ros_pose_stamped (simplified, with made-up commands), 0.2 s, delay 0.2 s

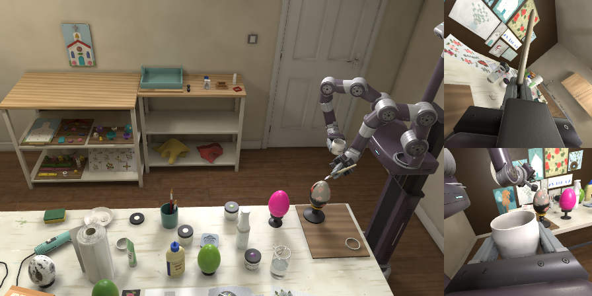R 296 -73 197, 16 99 -3, 99 -16 1, 73. L 464 291 323, 69 73 1, 58 -56 59, 11. Base. Camera 1141 1534 1407, -9 -80 -59, -100 8 5
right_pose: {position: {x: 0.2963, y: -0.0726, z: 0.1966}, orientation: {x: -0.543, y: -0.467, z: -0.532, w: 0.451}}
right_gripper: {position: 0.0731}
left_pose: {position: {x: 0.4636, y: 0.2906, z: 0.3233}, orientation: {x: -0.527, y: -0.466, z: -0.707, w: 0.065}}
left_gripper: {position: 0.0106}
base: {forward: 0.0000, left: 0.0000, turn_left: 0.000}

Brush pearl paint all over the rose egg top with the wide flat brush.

right_pose: {position: {x: 0.2956, y: -0.0720, z: 0.1972}, orientation: {x: -0.543, y: -0.467, z: -0.532, w: 0.451}}
right_gripper: {position: 0.0632}
left_pose: {position: {x: 0.4102, y: 0.3229, z: 0.2647}, orientation: {x: -0.506, y: -0.488, z: -0.700, w: 0.128}}
left_gripper: {position: 0.0000}
